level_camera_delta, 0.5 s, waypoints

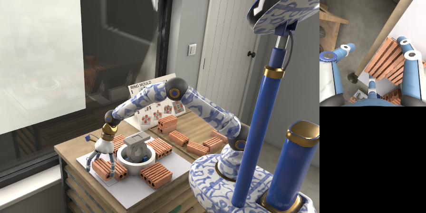R -221 884 1047, -24 94 -23, 69 33 65, 117, tips 0 -54 147, 65 31 150, -64 34 150. Base. Camera 984, 3 46 89, 100 -7 0

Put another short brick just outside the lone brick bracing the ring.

R501521502500500501485t500500500i479496504m523496504
